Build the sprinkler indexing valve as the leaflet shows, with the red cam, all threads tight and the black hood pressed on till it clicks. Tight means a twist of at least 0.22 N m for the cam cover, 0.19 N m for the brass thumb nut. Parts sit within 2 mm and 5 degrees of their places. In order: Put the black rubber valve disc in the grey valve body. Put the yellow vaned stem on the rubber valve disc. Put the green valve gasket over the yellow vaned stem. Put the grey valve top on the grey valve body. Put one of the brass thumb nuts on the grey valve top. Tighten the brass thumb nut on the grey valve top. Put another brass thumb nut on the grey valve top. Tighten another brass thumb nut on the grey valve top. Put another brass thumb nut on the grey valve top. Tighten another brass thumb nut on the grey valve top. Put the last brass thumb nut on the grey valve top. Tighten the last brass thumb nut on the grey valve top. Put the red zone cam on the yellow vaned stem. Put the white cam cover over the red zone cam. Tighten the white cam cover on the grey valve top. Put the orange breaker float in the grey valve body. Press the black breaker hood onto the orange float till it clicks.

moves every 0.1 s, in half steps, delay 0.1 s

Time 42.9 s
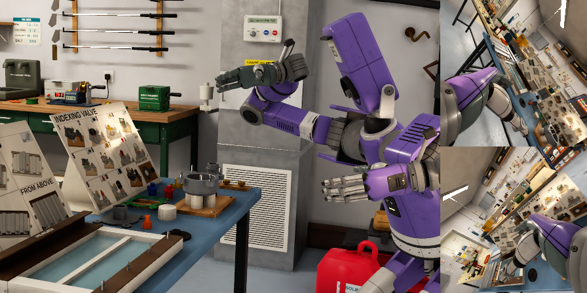C510 R514531652464516408408513538096t515488623i521606624m504606625r487607622e531561745 L571576563431518571568483571096t515512623i521394624m504394625r487393622e684603561

hold
Rm500498500
Ri498500500m500481499r500489501
Ri496500500m500456485r500458494
Ri495500500m502445462r502437467
Rm502459456r503449447
Ri498500500m502483469r502478457
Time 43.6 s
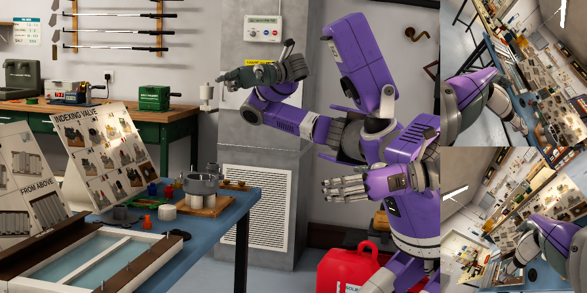C510 R514531652464516408408513538076t515488623i517605624m505552599r488550602e531561745 L571576563431518571568483571096t515512623i521394624m504394625r487393622e684603561

Rr501496479
Rm500499494r500499493
Rm500500496r500500495
R500500498m500500497
R501502494500498498500
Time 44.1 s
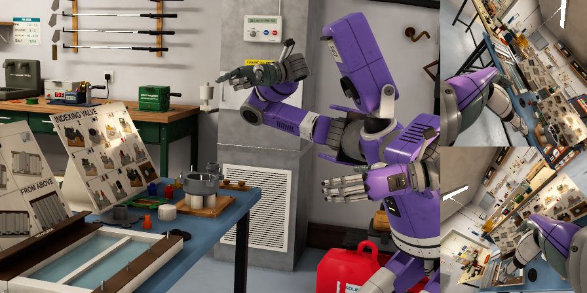C510 R514531652464516408408513538072t515488623i515605624m506544575r490539567e531561745 L571576563431518571568483571096t515512623i521394624m504394625r487393622e684603561

R501504486499494496500
R502506476498490493500
R502508466498484491500e494504492
R504510458497480489500e496500491
R508512450495478486500e493500486
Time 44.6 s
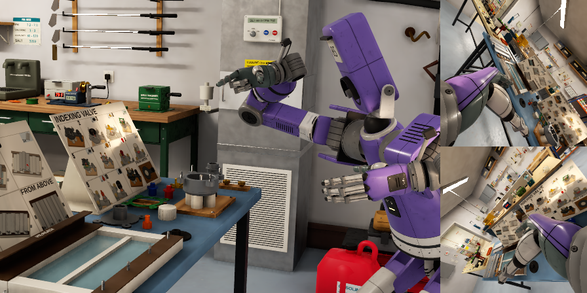C510 R515533646474516405406518529072t515488623i515606624m506544575r490540566e530562743 L571576563431518571568483571096t515512623i521394624m504394625r487393622e684603561

R512514443494474484500e491502479
R513516435492470482500e489506479
R517514430489468479500e488506474
R520512427488464474500e486508472
R523510423484462472500e485512470
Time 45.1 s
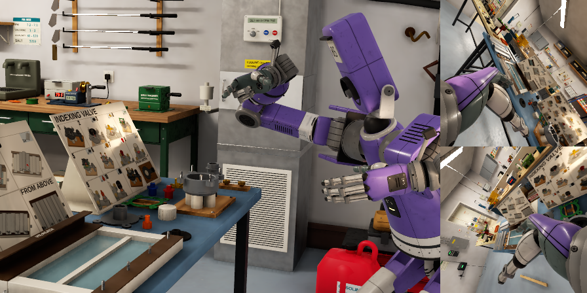C510 R519536630501511401406535503072t515488623i515606624m506544575r490540566e527562738 L571576563431518571568483571096t515512623i521394624m504394625r487393622e684603561

R523508421479462466500e486512466
R523502421476464463500e484514463
R520496425472464460500e483514459
R516490426469466458500e485516459
R507488430466470455500e486520456
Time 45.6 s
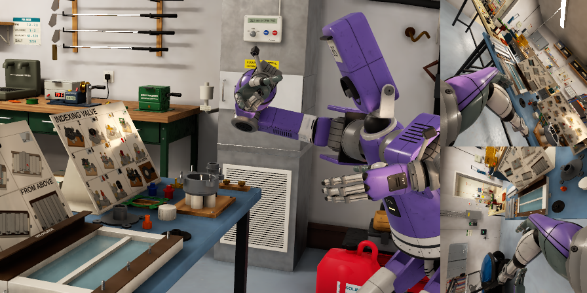C510 R526536610533486407427559465072t515488623i515606624m506544575r490540566e523565728 L571576563431518571568483571096t515512623i521394624m504394625r487393622e684602561

R498482432463472450500e486524454
R484480439459478449500e489522452
R466482443455484446500e491524453
R449484449453490446500e492528447
R433492455452496443500e495530445
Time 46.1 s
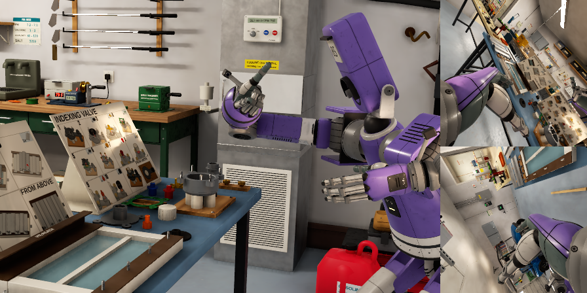C510 R523529593533439428467564430072t515488623i515606624m506544575r490540566e520571715 L571576563431518571568483571096t515512623i521394624m504394625r487393622e684603561

R418500464450504443500e497528444
R410500472449510440500e500522440
R417492486445510439500e503518443
R427470503437508436500e505510435
R443448521432504432500e508502442
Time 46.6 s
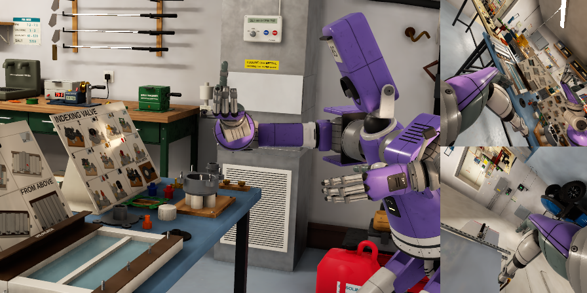C510 R501525588489407466491535407072t515488623i515606624m506544575r490540566e519578700 L571576563431518571568483571096t515512623i521394624m504394625r487393622e684603561

R454434538425502426500e510494441
R459440550423500426500e512484443
R460460554425500420500e514480444
R457492549428500415500e515476444
R453530534436500408500e517472446
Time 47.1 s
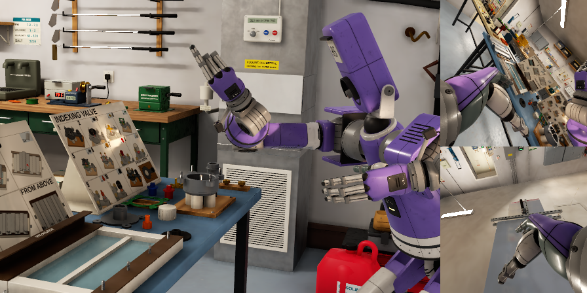C510 R486514601430432524493474404072t515488623i515606624m506544575r490540566e522576685 L571576563431518571568483571096t515512623i521394624m504394625r487393622e684603561

R446568512450498410500e516476461
R440590494461496413500e514474468
R438600485470494419500e510474484
R444604485475494426500e506474493
R458598488474496430500e505476497
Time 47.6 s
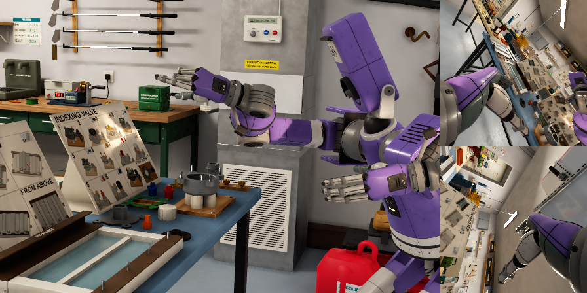C510 R470537602407510535465455418072t515488623i515606624m506544575r490540566e525569676 L571576563431518571568483571096t515512623i521394624m504394625r487393622e684603561

R469592493471500431500e505480497
R482582496470504435500e505476495 Le500502500
R492578498472508438500e505478497
R500566498473510442500e505480495 Le500498500
R507556498472512446500e507480496
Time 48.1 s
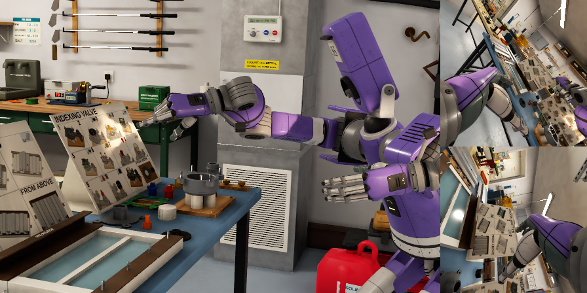C510 R465562601431567527438464430072t515488623i515606624m506544575r490540566e527563674 L571576563431518571568483571096t515512623i521394624m504394625r487393622e684603561

R513548499473514450500e505484495
R517540498476514455500e506484501
R519534498477514458500e504486499
R519524498479512460500e504488501
R519518496480512464500e504488501
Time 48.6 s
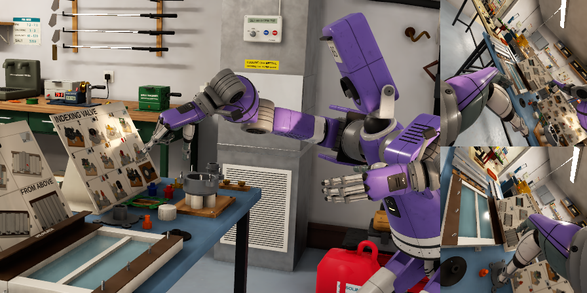C510 R471574600468594515418481446072t515488623i515606624m506544575r490540566e528559673 L571576563431518571568483571096t515512623i521394624m504394625r487393622e684603561

R519516496483512469500e503490497
R517510496486512474500e504492499
R515506497487510476500e503490497
R511502498490508481500e504492501
R509504498493506486500e502496499
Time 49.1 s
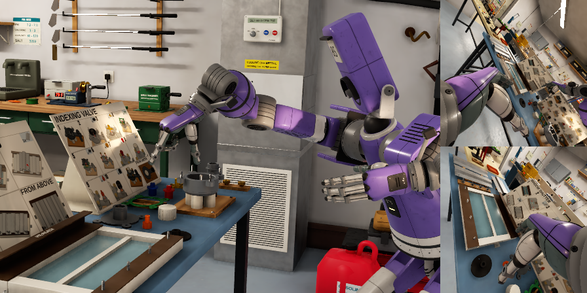C510 R476578598494600503410496456072t515488623i515606624m506544575r490540566e529556673 L571576563431518571568483571096t515512623i521394624m504394625r487393622e684603561

R507502498494504490500
R504502499
hold
hold
R500504500
R500522500t500506501i500495501
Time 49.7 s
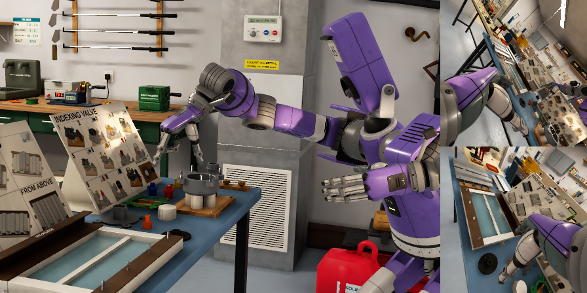C510 R478578598500600500409500458072t515488623i515606624m506544575r490540566e529556673 L571576563431518571568483571096t515512623i521394624m504394625r487393622e684602561

R500546500t500511501i500489501
R500570500t500512501i500488501
R500584500t500513500i500487500
R500592500t500512500i500486500e484546517
R500594500t500513500i500487500e487544513
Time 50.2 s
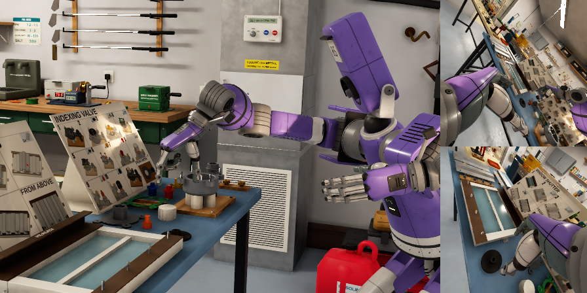C510 R478591598500600500409500458051t515501624i515591625m506544575r490540566e526564676 L571576563431518571568483571096t515512623i521394624m504394625r487393622e684602561

R500586500t500513500i500487500
R500574500t500512500i500494500
R500560500i500495500
R500546500t500501500i500497500
R500524500t500498500i499500500
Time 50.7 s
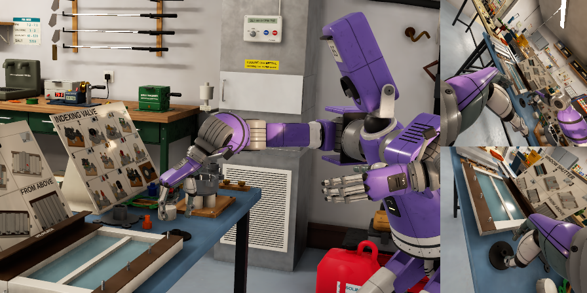C510 R478612598500600500409500458025t515520624i516575625m506544575r490540566e524575680 L571576563431518571568483571096t515512623i521394624m504394625r487393622e684602561

Rt501509498i501490498m500500498r500500499
R500500500t500502500i500498500m500500499r500501500
Rt501509499i501491499r500500499
R500502500t499497501i499503501m500500501r500500501
R500514498500500498500
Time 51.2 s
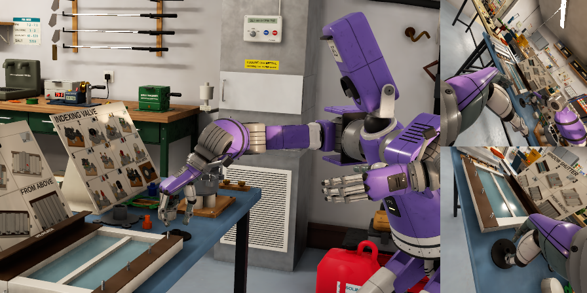C510 R478615598500600500409500458018t516524624i516569625m506544573r490540565e524577680 L571576563431518571568483571096t515512623i521394624m504394625r487393622e684602561

R500526498i499505501
R502530500
R500524502
R500514500
hold
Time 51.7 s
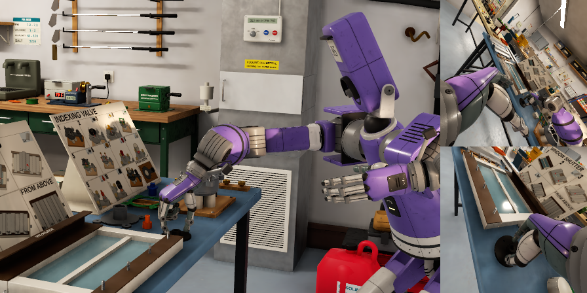C510 R478621598501600500409501458021t515522625i515572626m506544574r490540566e524580680 L571576563431518571568483571096t515512623i521394624m504394625r487393622e684602561

hold
hold
R500502500t500507500i500494500
Rt500512500i501488500
Rt500505499i500495499r500500499
Rt500509498i501489497m500500497r500500497
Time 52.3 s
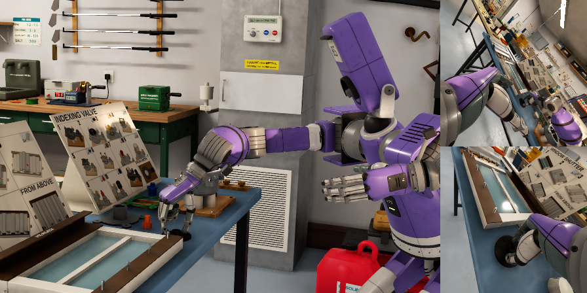C510 R478621598500600500409500458015t515527625i515570626m506544574r490540566e524580680 L571576563431518571568483571096t515512623i521394624m504394625r487393622e684602561

Rt501510497i501489497
Rm500500497r500500497
Rm500500497r500500497
Rm500500497
Rt501509498m500500497r500500497
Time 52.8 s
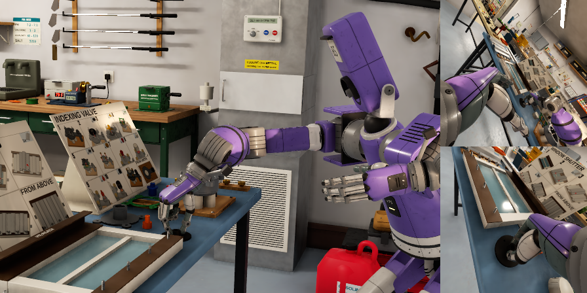C510 R478621598500600500409500458007t515531624i515562625m506544570r490540562e524580680 L571576563431518571568483571096t515512623i521394624m504394625r487393622e684602561

Rm500500497r500501497
hold
R501490504m500500497r500501497
R502468511
R505446532500498500500i501492498m500500497r500501498e488472534
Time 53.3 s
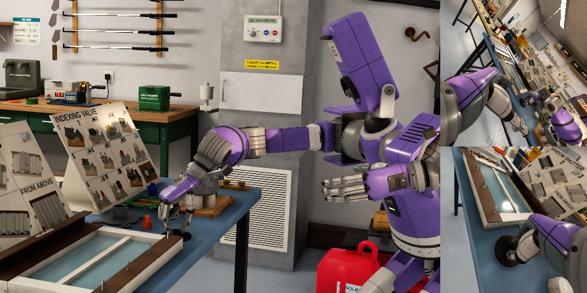C510 R478621598501600500409501458007t515532624i515563625m506544566r490541558e524580680 L571576563431518571568483571096t515512623i521394624m504394625r487393622e684602561

R510438562500494500500e481470571
R515440584500494500500e480472592
R517440591500494498500
R517440592500494498500
R517440592500492498500
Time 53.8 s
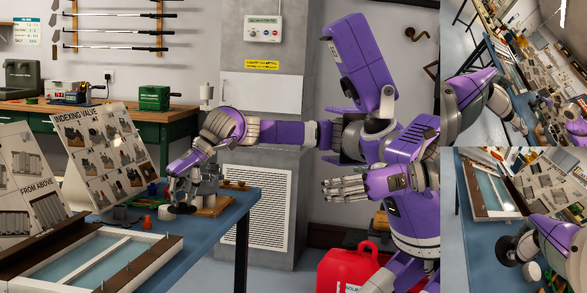C510 R481606614500600500411500455006t515532624i515563625m506544563r490542556e520573698 L571576563431518571569483571096t515512623i521394624m504394625r487393622e684603561

R515442592500494498500
R515442592500494498500
R517440592500494498500
R517440592500492498500e517476576
R517448592502492499500e522480579
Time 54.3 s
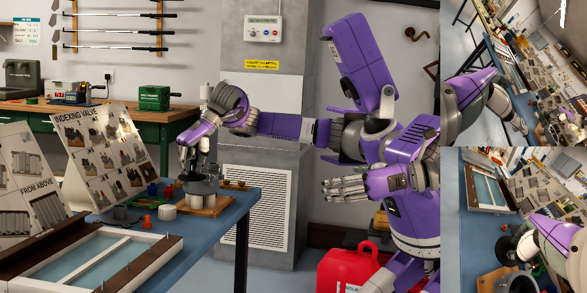C510 R485591638500600499414500450006t515532624i515563625m506544563r490542556e521569720 L571576563431518571569483571096t515512623i521394624m504394625r487393622e684603561

R518458597502494499500
R515490582500494498500
R509532556500494500500
R506558528
R502556509500496498500
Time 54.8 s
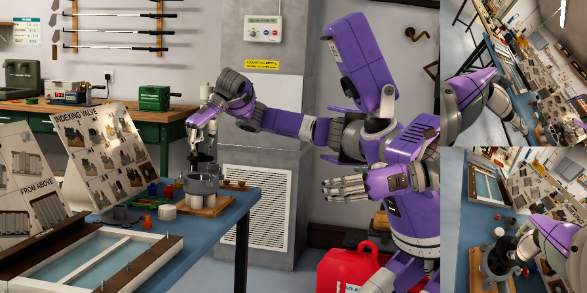C510 R489586659500600500417500445006t515532624i515563625m506544563r490542556e527569739 L571576563431518571569483571096t515512623i521394624m504394625r487393622e684603561

R500536500
R500516500t500507498i502491497m500501499r500501500
hold
hold
hold
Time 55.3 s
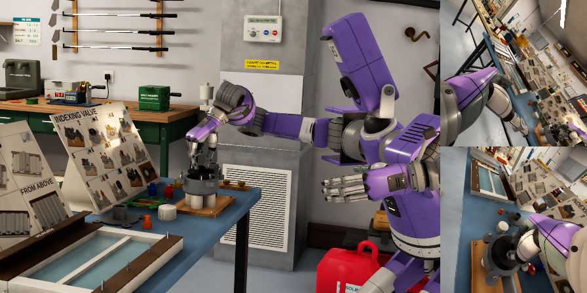C510 R489594660501600500418501443007t515532624i516562625m506545562r490543556e528573742 L571576563431518571568483571096t515512623i521394624m504394625r487393622e684602561

R500500500500500502500
R501502502499500504500
R501506502499500504500
R502508500
R500510500
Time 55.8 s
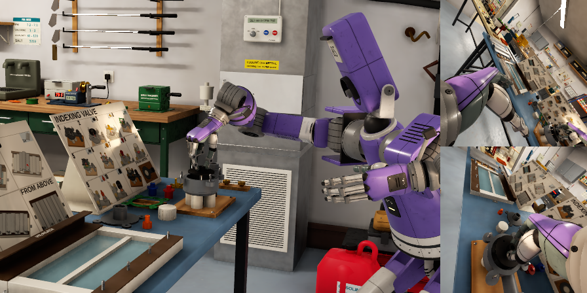C510 R490594660499600500418499443007t514531624i516562625m506545562r490543556e529573743 L571576563431518571568483571096t515512623i521394624m504394625r487393622e684602561

R500512500
R500512500t502509498
R500512500
R500512500
R500512502
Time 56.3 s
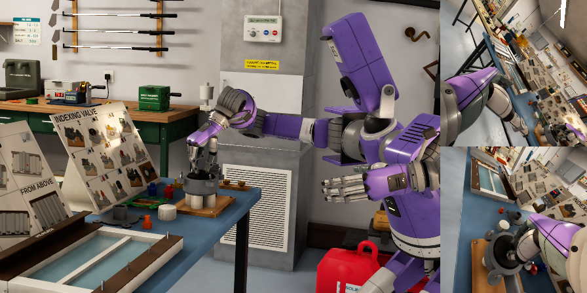C510 R490597660499600499418499443007t515531624i516562625m506545562r490543556e529574744 L571576563431518571568483571096t515512623i521394624m504394625r487393622e684602561

R500512502
R500512500
R500512498
R500512500
R500512500
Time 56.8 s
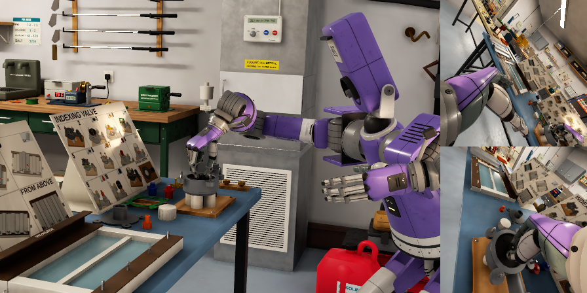C510 R490601660498600499418498443007t515531624i516562625m506545562r490543556e529576744 L571576563431518571568483571096t515512623i521394624m504394625r487393622e684602561

R500512500
R500510500
R500512500
R500512500e501498502
R500512500e501496502
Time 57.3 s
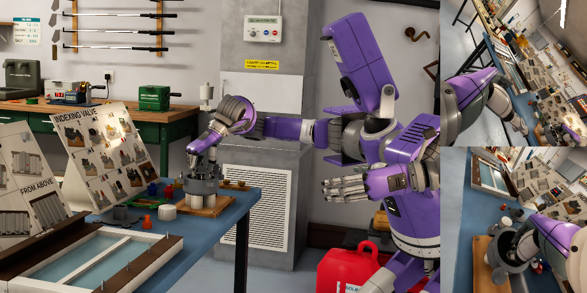C510 R489604661498600499418498443007t515531624i516562625m506545562r490543556e530577745 L571576563431518571568483571096t515512623i521394624m504394625r487393622e684602561

R500510500
hold
hold
R500500500
hold
hold
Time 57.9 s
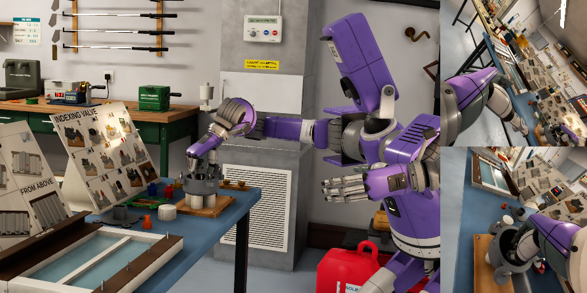C510 R489606660499600500418499443007t515532624i516562625m506545562r490543556e530577745 L571576563431518571568483571096t515512623i521394624m504394625r487393622e684603561

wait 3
Rt501505499i500495499
Rt500501500i500499500
Rt500499500i500501500
Rt500498500i500501500
Rt500498500i500502500
Rt500497500i500502500
Rt500497500i500503500
Rt500497500i500501500
Rt500497500
Ri500499500
hold
Rt501499500
hold
hold
R500472500t500496500i500502500m500499503r500499502
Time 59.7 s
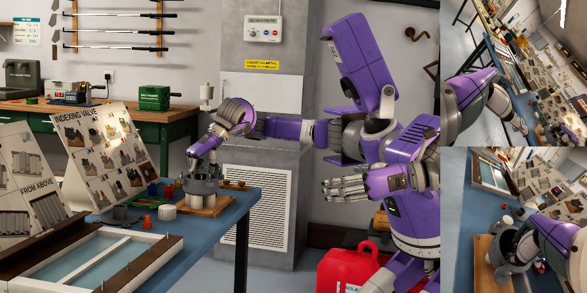C510 R489606660499600499418499443015t515526624i516566625m506545562r490543556e530577745 L571576563431518571568483571096t515512623i521394624m504394625r487393622e684603561

R500444500501498502500i499503500m500499506r500498506
R500420502502490507500i500503500r500497507
R498414510506480510500t500500501i500502500m500500506r500498506
R489432536507472512500t500501500m500500505r500499504
R481464563509468514500t500501500i499501500m500500505
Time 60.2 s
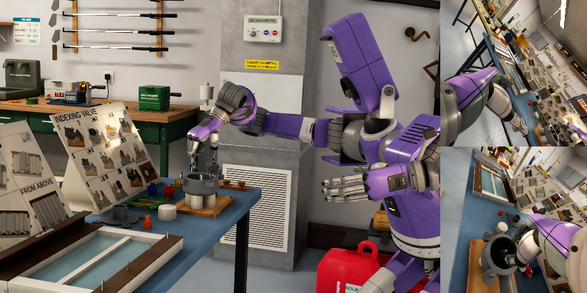C510 R489591661494600501422496437019t515522624i516569625m506544569r490540563e529572744 L571576563431518571568483571096t515512623i521394624m504394625r487393622e684603561

R475496578506468516500r500500502
R472516582508466516500m500500502
R472526582508466516500
R472530582509466514500
R472530584508466516500
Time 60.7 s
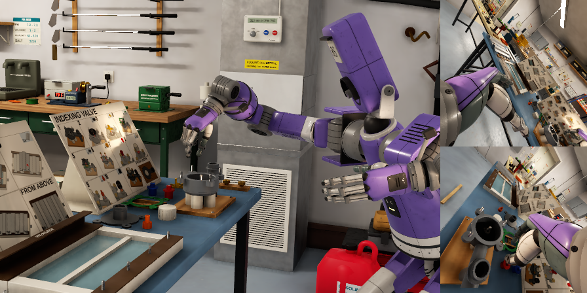C510 R482589680479598505445492417019t515523624i515570625m506544574r490540566e539574758 L571576563431518571568483571096t515512623i521394624m504394625r487393622e684603561

R472528584508466516500
R474528582508468516500
R474530582508468516500
R472532582508466516500
R473536580510466517500
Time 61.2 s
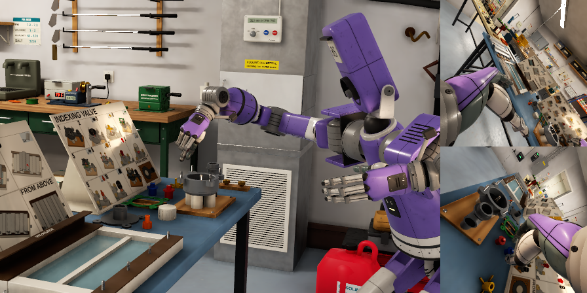C510 R474597702464593503474493404019t515523624i515570625m507543574r490540566e550576768 L571576563431518571568483571096t515512623i521394624m504394625r487393622e684603561

R477550571510466517500
R482560557509468514500
R490560535507474512500
R497554514506478510500
R500534502504488507500
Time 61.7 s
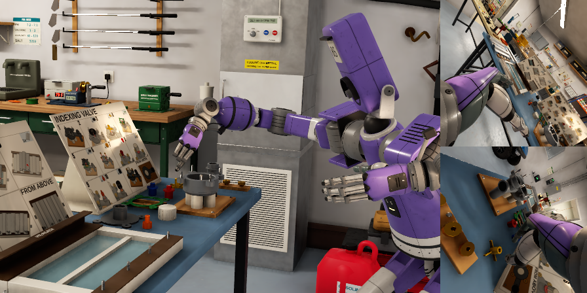C510 R469609718452587497502498400019t515523624i515570625m507543574r490540566e555576772 L571576563431518571568483571096t515512623i521394624m504394625r487393622e684603561

hold
hold
hold
R500514500
R502526500500498498500
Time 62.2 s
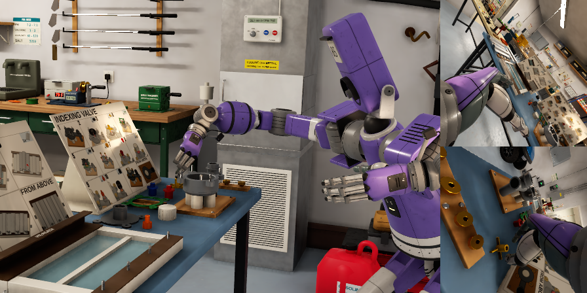C510 R468614718449586496508500400019t515523624i515570625m507543574r490540566e555577772 L571576563431518571568483571096t515512623i521394624m504394625r487393622e684603561

R502528500
R500524500
hold
R500504500
R500500500
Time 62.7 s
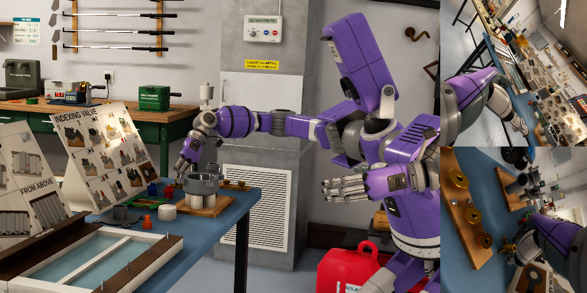C510 R469619718450586496508500400019t515523624i515570625m507543574r490540566e555577772 L571576563431518571568483571096t515512623i521394624m504394625r487393622e684603561

hold
Rt500503500i500498500
Rt500508500i500492500
Rt500512500i501489500
Rt500502500i500498500
Rt500506498i501494498m500500499r500501498
Rt501510497i502490497m500500497r500500497
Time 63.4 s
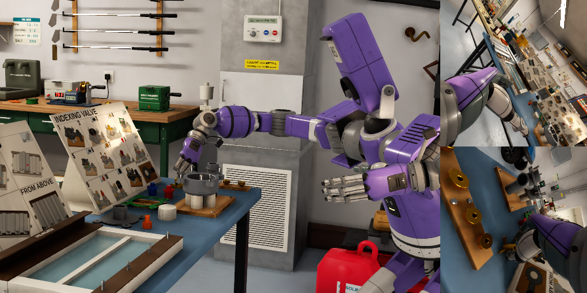C510 R469619718450586496508500400008t515531624i515563625m507544574r490540566e555577772 L571576563431518571568483571096t515512623i521394624m504394625r487393622e684603561

Rt501512497i502489497r500500497
Rm500500497r500500497
Rm500500497r500500497
Rm500500497r500500497
Rm500500497r500501497
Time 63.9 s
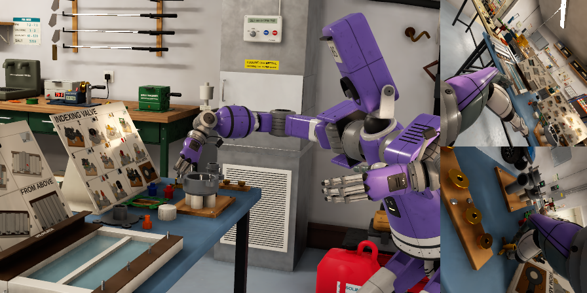C510 R469619718450586496508500400004t515533624i516561625m507544569r490540561e555577772 L571576563431518571568483571096t515512623i521394624m504394625r487393622e684603561

R500496500
R500472500m500500497r500501497
R500444498
R506422483500496500500m500500497r500501498
R513412464500492500500
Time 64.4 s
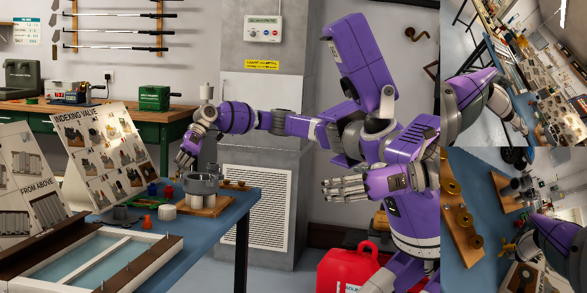C510 R469611718450586496509500400004t515534624i516561625m507544565r490542557e555577772 L571576563431518571568483571096t515512623i521394624m504394625r487393622e684603561

R521420439500490500500
R530434419500488500500t502509497m500501499r500501499
R535446408500488500500
R535450406500488500500
R535454404498490500500e459494465
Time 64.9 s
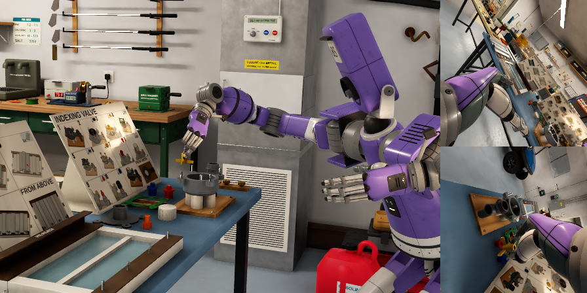C510 R476593699450586491518501402004t516534624i516561625m507545563r490543556e549577767 L571576563431518571568483571096t515512623i521394624m504394625r487393622e684603561

R535454406498490500500e458488461
R538452402498488500500
R535456404500488500500
R536466402500488500500
R535482406500488500500
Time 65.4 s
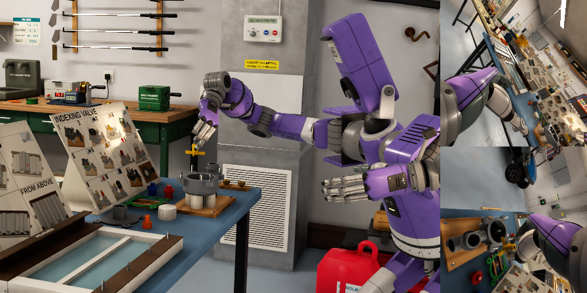C510 R485581674451586486528500404004t516534624i516561625m507545563r490543556e537575756 L571576563431518571568483571096t515512623i521394624m504394625r487393622e684603561

R527520430498490500500
R516554459498492500500
R506562485498492500500
R503552497500494500500
R502530500
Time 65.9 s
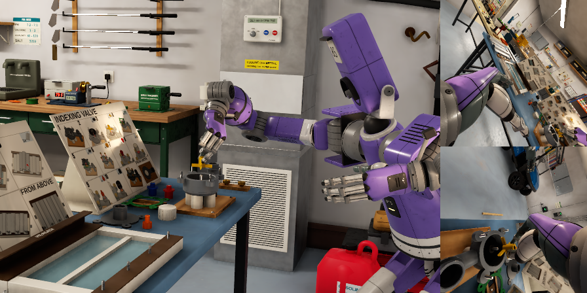C510 R490590661453586482536500407004t516534624i516561625m507545563r490543556e532578749 L571576563431518571568483571096t515512623i521394624m504394625r487393622e684603561

R500510500e504496507
hold
hold
R500500500500502500500
R500500500498512500500
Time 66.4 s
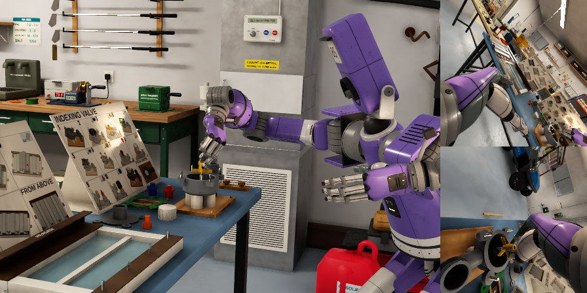C510 R490592661453586482536500407004t516534624i516561625m507545563r490543556e533578750 L571576563431518571568483571096t515512623i521394624m504394625r487393622e684603561

R500502500496524501500
R498502500496532501500
R498502500496532501500
R498506500496520499500
R500510500498508500500
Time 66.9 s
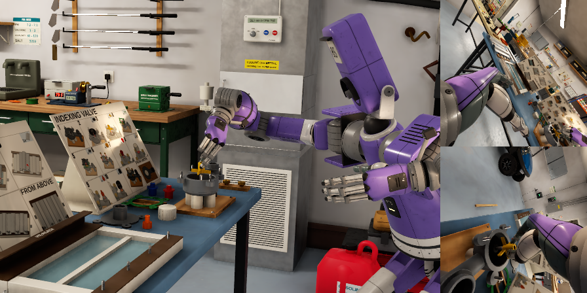C510 R490593661450586490515497401004t516534624i516561625m507545563r490543556e534578752 L571576563431518571568483571096t515512623i521394624m504394625r487393622e684603561

R500512500
R502512500
R500512500
R500512500
R500512500
